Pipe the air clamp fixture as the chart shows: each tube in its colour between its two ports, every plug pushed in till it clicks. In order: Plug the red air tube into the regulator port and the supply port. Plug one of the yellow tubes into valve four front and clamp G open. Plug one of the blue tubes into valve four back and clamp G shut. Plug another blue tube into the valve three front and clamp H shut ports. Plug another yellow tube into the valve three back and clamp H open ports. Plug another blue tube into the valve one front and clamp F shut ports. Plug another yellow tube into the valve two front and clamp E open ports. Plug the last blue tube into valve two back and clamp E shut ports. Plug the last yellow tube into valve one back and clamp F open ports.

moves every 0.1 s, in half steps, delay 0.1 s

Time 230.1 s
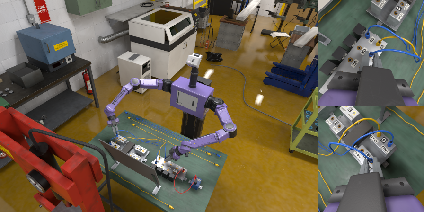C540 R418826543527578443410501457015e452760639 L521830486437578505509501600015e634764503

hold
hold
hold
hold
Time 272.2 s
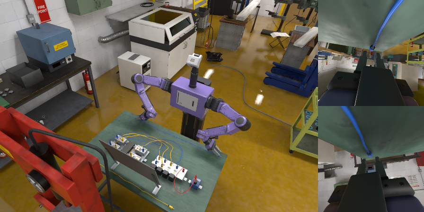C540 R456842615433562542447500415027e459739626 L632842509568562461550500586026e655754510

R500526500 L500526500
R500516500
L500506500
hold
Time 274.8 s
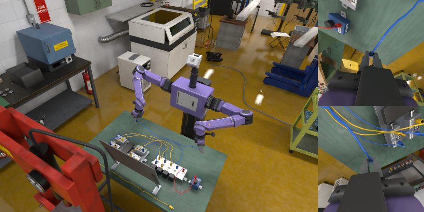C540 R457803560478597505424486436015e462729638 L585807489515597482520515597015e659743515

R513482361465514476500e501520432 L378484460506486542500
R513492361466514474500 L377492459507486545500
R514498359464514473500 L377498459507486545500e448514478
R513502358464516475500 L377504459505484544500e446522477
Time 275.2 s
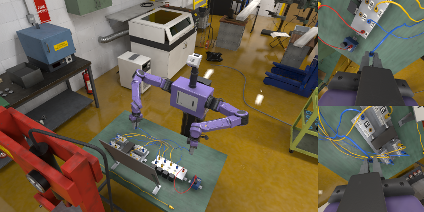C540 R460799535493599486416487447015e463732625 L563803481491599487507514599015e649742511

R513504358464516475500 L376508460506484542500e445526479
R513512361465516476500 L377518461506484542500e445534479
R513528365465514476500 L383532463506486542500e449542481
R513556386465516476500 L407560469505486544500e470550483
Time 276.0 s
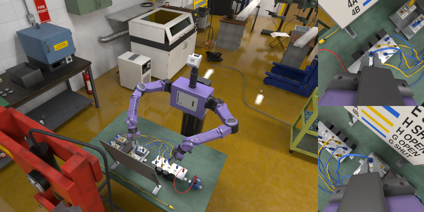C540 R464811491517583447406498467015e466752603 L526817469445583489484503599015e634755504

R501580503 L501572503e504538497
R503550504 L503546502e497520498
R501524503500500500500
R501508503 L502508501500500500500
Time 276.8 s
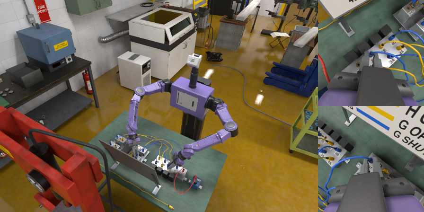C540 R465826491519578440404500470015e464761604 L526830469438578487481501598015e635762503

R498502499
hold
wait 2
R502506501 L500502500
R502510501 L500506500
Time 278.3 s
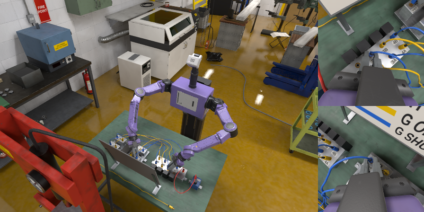C540 R465830490519577440404500471015e464763603 L526834469438577487481501598015e634764503

R500528500 L498524499
R500528500504500500500 L498528499503500495500
R500530500 L498528499
R500534500 L498530499
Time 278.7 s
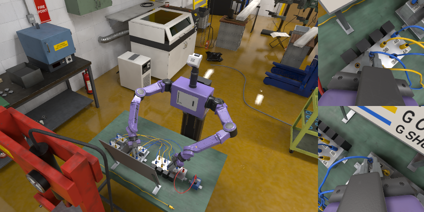C540 R465831491518577439404500471015e465764603 L526835469438578487480500598015e633764503

hold
hold
hold
R500518500504498500500 L498514499500500496500
R501510498503498499500 L498508499499500497500
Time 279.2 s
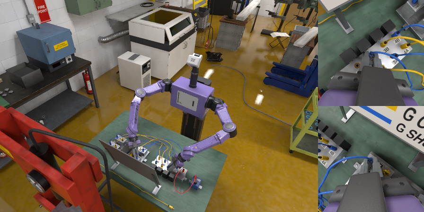C540 R465832491518577439404500471015e465765602 L526837469438578487480500598015e633765503

R501506498500498500500 L498504499
R501502498500498500510 L498502499500502500510
R501502498500500500508 L498502499500502500508
R499498497
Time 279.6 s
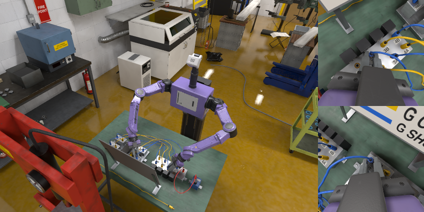C540 R465833491519577439404500470025e464765603 L526836469439578487480501598015e633764503

R498498499500500500500
R498496503 L500498500
R494476519 L511486501
R487452536502500501500 L525468505
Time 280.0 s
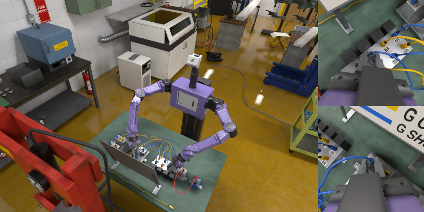C540 R465832490519577439404500470023e464764603 L526836469438578487481501598023e634764503

R478426556509496505500 L538450510498502495500e540478506
R472410567517494510500 L543438513499506490500e544478508
R464402569523492513500e490436543 L543432513497512485500
R457406570526492515500e496444537 L539430512498514483500
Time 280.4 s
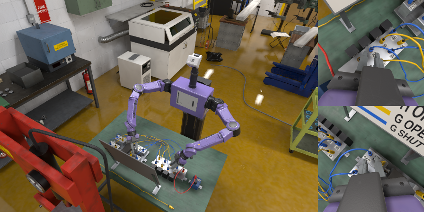C540 R461821499518580443405499469023e461755611 L532829470440579488482502598023e640761504

R446420577526490515500 L537430512497516480500
R436436590527492513500 L537430516497516480500
R429456602527492513500 L548436520497516480500
R426470608527492513500 L559446526497516480500
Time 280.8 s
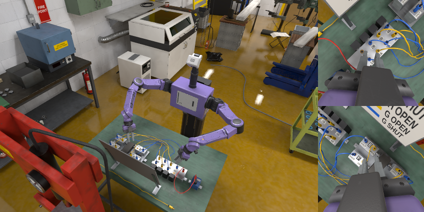C540 R452806513512589457407495464023e459746619 L539816473449585491492505600023e645755506

R425482609526490515500e489488549 L569460529497516480500
R424488608526490515503e490494547 L573470529498516478503
R424492608526492515500e491496545 L576478531498516478500
R423496610529492514500e495496543 L578482532497516477500
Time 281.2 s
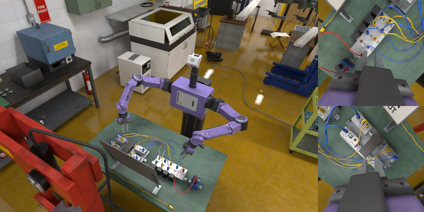C540 R438801532506596472410493458025e457743628 L551808478459591494502508600026e652752509

R422498612529492514500 L580486533496516479500
R422498612528492516500 L581488531497516480500
R422498612526492515500 L581490531498516478500
R422498612526492515500 L583494532498516478500
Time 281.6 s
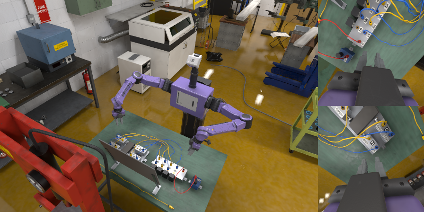C540 R424801552498599488412493452026e456742636 L565805484470595495513509599026e661752513

R422498612527492513500e496506537 L582496534498516478500
R420498611528492516500e495510534 L582496534498516478500
R421496609526492515500e495512534 L581496531498516478500
R421496609526492515500e498510533 L581496531496516479500
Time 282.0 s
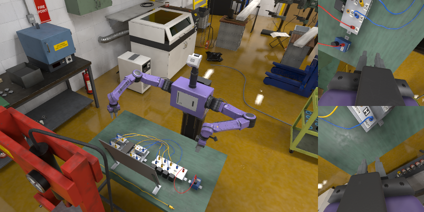C540 R410800572490599504416493447026e455743644 L580804490481598496524508597026e670754518

R423496610526492515500e498512533 L581496531496516479500
R422494612528492516500 L583498532498516478500
R422494612528492516500 L583496532498516478500
R422496612526492515500 L583498532498516478500
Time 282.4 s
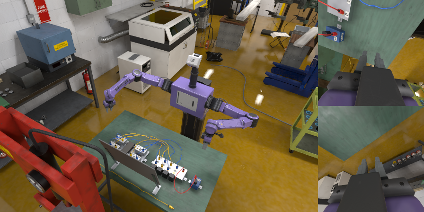C540 R395799592480596518419494441026e455745650 L595803496493600495534508594026e678759524

R421494609526492515500 L581496531498516478500
R424494608526492515500 L580496529498514478500
R428494600524492514500e497522521 L574496527497514480500
R436496590523492513500e498520520 L569496525496514482500
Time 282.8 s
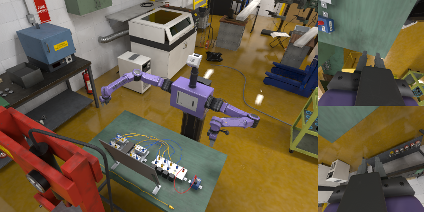C540 R381798611471590532423497437026e455747655 L609802502505600493544504590026e684767531

R444496576519494511500e499516513 L557496520497512485500
R454494562516496509500 L546498516499508486500
R472496537 L529500509500504491500
R489498516505498503500
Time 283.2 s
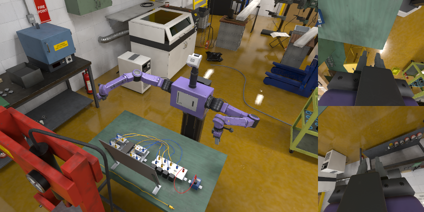C540 R370798626464584541425500434026e455750657 L620802506513599490551502586026e688774538

hold
R500500500 L500500500
hold
B501500501
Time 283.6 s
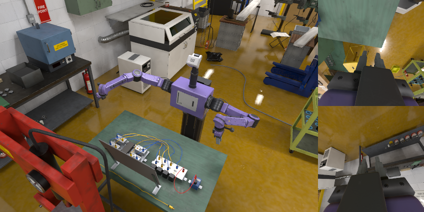C540 R369797628462582543426501433026e455750658 L622802506515598491552500586026e689774538

B508500506
B520500518
B534501532
R496504486 L497504489 B547502544
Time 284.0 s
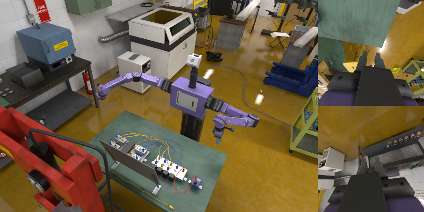C540 R367797623462582541427500432026e452750653 L622801505515598490550501587026e688774537

R497502485 L499504490 B556503551
B561503554
R502498497 B562503554
L503500502 B559503551
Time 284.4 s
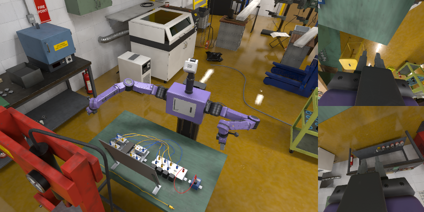C540 R358798571456582536437501422026e438750614 L627802491517598493537500593026e688774533

B551503546
B541502537
B528501523
R500496512 L501498507 B514501510
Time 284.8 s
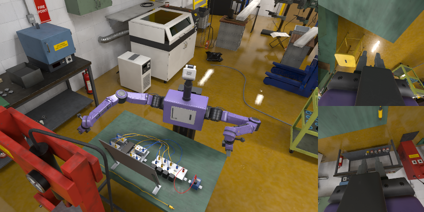C540 R356798520452582530449501414026e430750575 L634802478517598496524500597026e688774530

R498498515 L498496508
hold
hold
hold
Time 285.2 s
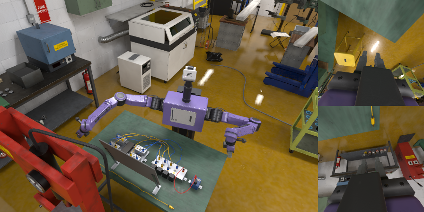C540 R356797515451582529450501413026e429750569 L635801477517598496523500597026e688774528

R501500494
hold
hold
hold
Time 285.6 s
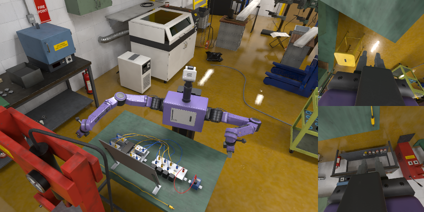C540 R356797515451582529450501413026e429750570 L635802477517598496523500597026e688774528

hold
hold
R496528491 B500500500
R490558485
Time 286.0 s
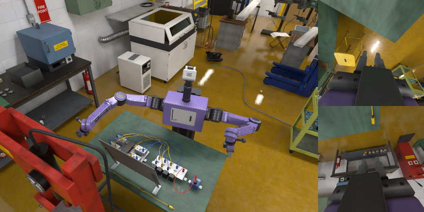C540 R356797515451582529450501413026e429750570 L635802477517598496523500597026e688774528

R487590479
R484606475
R488616477499500502500
R488616480
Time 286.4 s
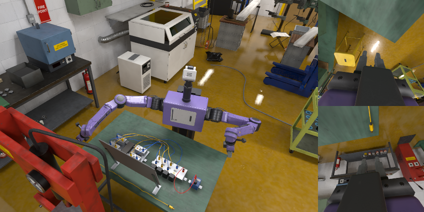C540 R354811512451582529450501414026e429753563 L635802477517598496523500597026e688774528

R492608486
R494598490e508546465
R498584495e505544475
R499568497
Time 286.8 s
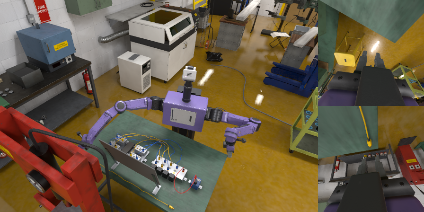C540 R352831509451582529449501414026e431760554 L635802477517598496523500597026e688774528

R500540500
hold
hold
hold
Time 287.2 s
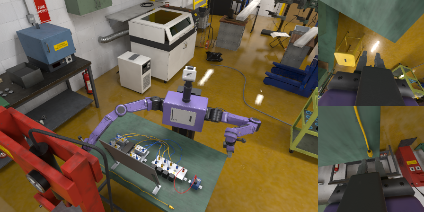C540 R352840509451582529450500414026e432765551 L634802477517598496523500597026e688774528

R500500500
R500504500
R501518498500502500500
R503532499500504500500
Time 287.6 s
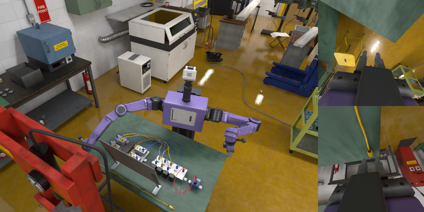C540 R352840509451582529450500414026e432765551 L635802477517598496523500597026e688774528

R503536499
R501532498
R500520500
hold
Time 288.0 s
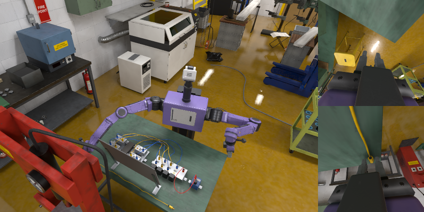C540 R353846508451582530448500414026e433769548 L635802477517598496523500597026e688774528

hold
hold
R500502500500500500474
hold
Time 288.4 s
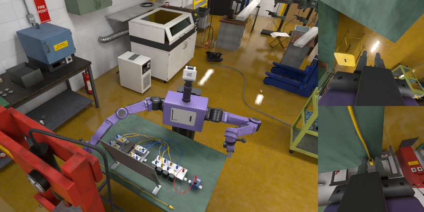C540 R353847508451582530448500414026e433769548 L635802477517598496523500597026e688774528

hold
hold
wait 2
R499468502
R497432501496498503500
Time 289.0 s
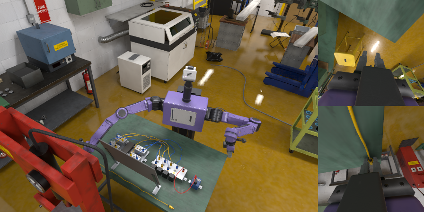C540 R353847508451582530448500414015e433769548 L635802477517598496523500597026e688774528

R490396501489494508500
R486380504482490513500e476440597
R483372506475488516500
R477370508472486517500
